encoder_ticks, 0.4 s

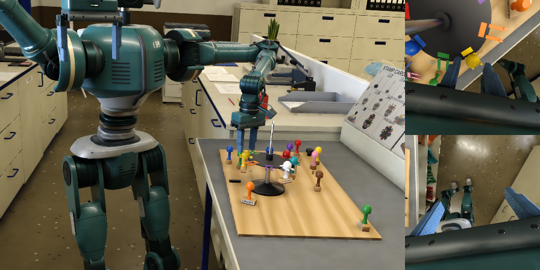R joints -21 135 48 96 -46 99 -143, 389 -269 480, 0 0 -100, 0 -100 0, 110. L joints 102 78 -117 133 81 -77 55, 314 298 147, 0 0 -100, -2 -100 0, 40. Torso joints 480. Base. Camera 1334 -678 621, -75 58 -30, 60 80 5
1806,3588,2588,3145,1525,3178,426,110,3214,2934,714,3565,2974,1170,2669,40,480,0,0,2048

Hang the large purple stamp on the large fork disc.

1806,3588,2589,3146,1525,3178,426,110,3231,2973,738,3574,2998,1135,2743,40,480,0,0,2048
